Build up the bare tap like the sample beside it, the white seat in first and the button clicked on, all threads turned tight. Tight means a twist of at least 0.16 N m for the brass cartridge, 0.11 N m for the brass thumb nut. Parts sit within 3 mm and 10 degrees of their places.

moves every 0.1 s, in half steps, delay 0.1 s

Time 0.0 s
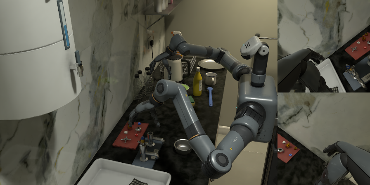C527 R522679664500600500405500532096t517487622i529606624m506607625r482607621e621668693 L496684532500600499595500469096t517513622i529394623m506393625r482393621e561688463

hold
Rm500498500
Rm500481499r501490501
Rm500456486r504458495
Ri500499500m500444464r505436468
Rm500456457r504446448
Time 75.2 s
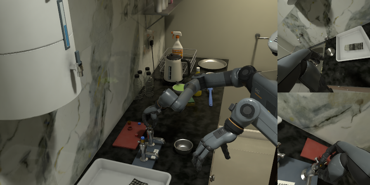C527 R503723584501600500421501561009t516529623i525564624m506545563r486543557e579688641 L553672450500600500598500520096t517513622i529394623m506393625r482393621e644676422

R502500500500524500500
R502502500502524500500
R502502498502522500500
R502500498500522500500
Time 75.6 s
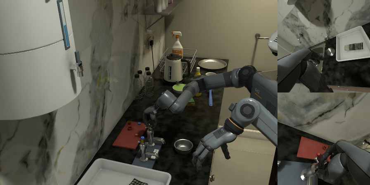C527 R504723585500600500433500574009t517529623i525564624m506545563r486543557e577689637 L553672450500600500598500520096t517513622i529394623m506393625r482393621e644676422

R500500500500522500500
R500502498500522500500
R502500498500522500500
R502500498500524498500
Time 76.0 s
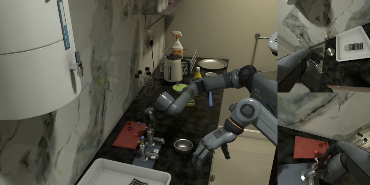C527 R504723584500600500446500584009t517529623i525564624m506545563r486543557e575691632 L553672450500600500598500520096t517513622i529394623m506393625r482393621e644676422

R502502498500524498500
R502502500500522500500
R502500500500522500500
R500500498500522500500
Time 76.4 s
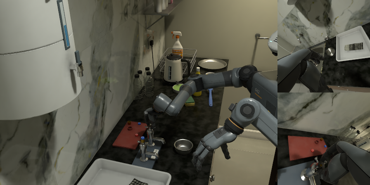C527 R504723584500600500462500592009t517529623i525565624m506545563r486543557e572684631 L553672450500600500598500520096t517513622i529394623m506393625r482393621e644676422

R500500498500522500500
R500500498500522500500
R500500500500522500500
R502500500500522500500
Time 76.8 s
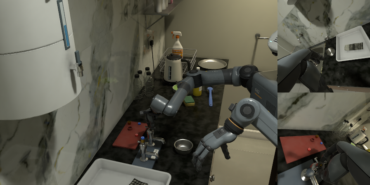C527 R504724584500600501478500598009t517529623i525564624m506545563r486543557e569676628 L553672450500600500598500520096t517513622i529394623m506393625r482393621e644676422

R502500500500522500500
R500500498500522500500
R500502498500524498500
R500502498500524498500
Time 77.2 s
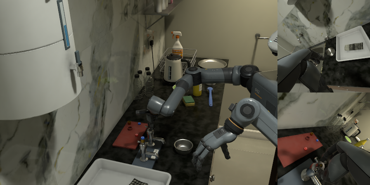C527 R504724584500600501495499600009t517529623i525564624m506545563r486543557e567671625 L553672450500600499598500520096t517513622i529394623m506393625r482393621e644676422

R502502500500522500500
R502502500500516500500
R500500500500494500500t504508499
hold
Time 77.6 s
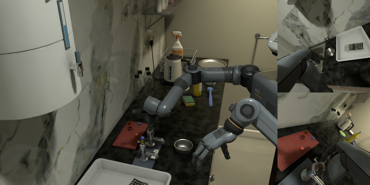C527 R504724583501600501508499600009t516530622i525564624m506545563r486543557e565667621 L553672450500600500598500520096t517513622i529394623m506393625r482393621e644676422

hold
R500500500
hold
R500502500500498500500e500510500
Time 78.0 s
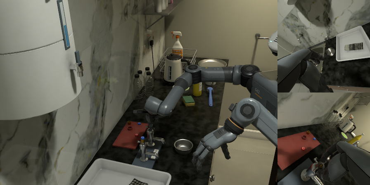C527 R504724584501600501504499600009t517529623i525564624m506545563r486543557e565667622 L553672450500600500598500520096t517513622i529394623m506393625r482393621e644676422

R500504500498494500500t502507498i499492498e500504504
R500506500498492500500t502506498i499493498e503494508
R500508500t502507498e502490506
R500508500t502504500i499495499e498490498
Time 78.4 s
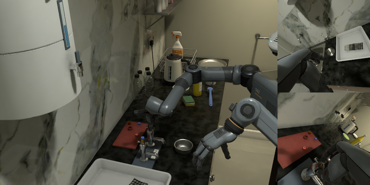C527 R504725584500600500500500600009t517529623i525564624m506545563r486543557e566667623 L554671450500600500598500520096t517513622i529394623m506393625r482393621e644676422

R500506500t502503500i499496499m500499501r500500501e502490502
R500504500m500499502r500499502e502490502
Rt502505499i499495499e500498498
Rt501506498i499494498r500500501
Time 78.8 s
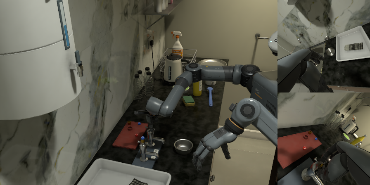C527 R504725584500600500500500600010t518528624i525564624m506544565r487542558e566664623 L554672450500600500598500520096t517513622i529394623m506393625r482393621e644676422

R500500500t501508498i499493498r500501499
R500500500m500501499
hold
Rm500501498r500500499 L500500500
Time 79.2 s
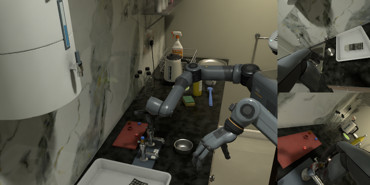C527 R504725584501600500500500600009t517529623i525564624m506545565r486543557e566665623 L553672450500600500598500520096t517513622i529394623m506393625r482393621e645675422

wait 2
Rt502506499i499495499m500499500
Rt501496502i500504502m500496511
Rt500481503i502522503m500507540r500499503
Rt499466500i503535500m500540558r500499505
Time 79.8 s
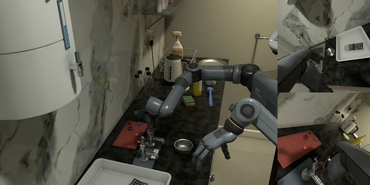C527 R504725584500600500500500600011t518527624i525566626m506542569r486543557e566665623 L553672450500600500598500520096t517513622i529394623m506393625r482393621e645675422

Rt499464497i503532498m500557549r500500507
Ri502522496m500552524r500499506
Rt500487497i501511497m500529504r500499505
Rm500516499
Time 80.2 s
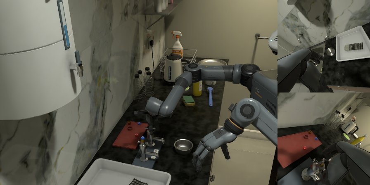C527 R504725584501600500500500600092t517490623i529603624m506596625r487541564e566665623 L553672450500600500598500520096t517513622i529394623m506393625r482393621e645675422

Rr500499502
R500498500t500508502i499493502m500497500
R500488500500496500500t500514502i499487502m500488500
R500474502500492500500t500517501i498484501e501476508
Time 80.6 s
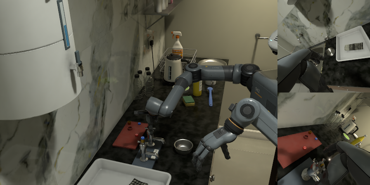C527 R504725584501600500499500600095t517491623i529603624m506603625r487540567e566665623 L553672450500600500598500520096t517513622i529394623m506393625r482393621e645675422

R495460510500482500500t500512500m500488500
R488452523500470500500t500510499i499491499m500488500
R475460546500452500500t500511500i499489500m500488500
R463474567498438500500t500515500i499488500m500488500
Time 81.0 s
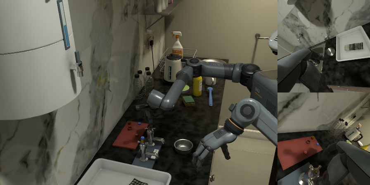C527 R501716587501600500481500598063t517507623i527587625m506587625r487540567e567659627 L553672450500600500598500520096t517513622i529394623m506393625r482393621e645675422

R456496579498432500500t500513500i499488500m500488500
R452514584500428502500t500502500i500496500m500495500e550488577
R452528586500430502500t500502500i500498500m500498500r500500499e549490567
R452536584498432502500t500499500i500498500m500498500r500501500
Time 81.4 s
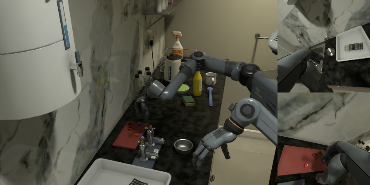C527 R492716605501600500434500575040t517519624i526575625m506576625r487540567e576655643 L553672450500600500598500520096t517513622i529394623m506393625r482393621e645675422

R454542580498434502500t500503500i500495500m500495500r500501500
R454548582498434502500t500504500m500495500r500500501
R454552580498434502500i500499500m500499500r500499500
R455554575498436502500t501507499i500497499m500497499r500500498
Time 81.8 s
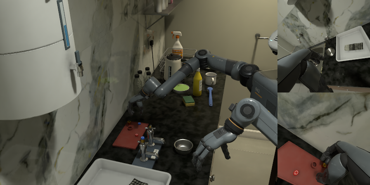C527 R482726622501600500406501534034t517521624i526571625m506572625r487541567e585656653 L553672450500600500598500520096t517513622i529394623m506393625r482393621e645675422

R461550567500442502500t501500500i500499500m500499500r500500499
R466544557500450502500t500503500i500497500m500497500
R471538548498454502500t500498500i500501500m500500501r500500501
R477534538500454502500i500501500
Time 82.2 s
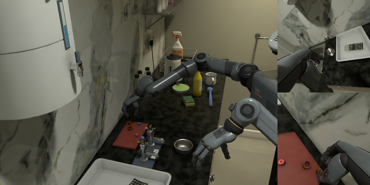C527 R474736636501600500400501492029t517524623i526569625m506570625r487540566e584661653 L553672450500600500598500520096t517513622i529394623m506393625r482393621e645675422

R484526525500464502500m500501500
R495514510500482502500
hold
hold
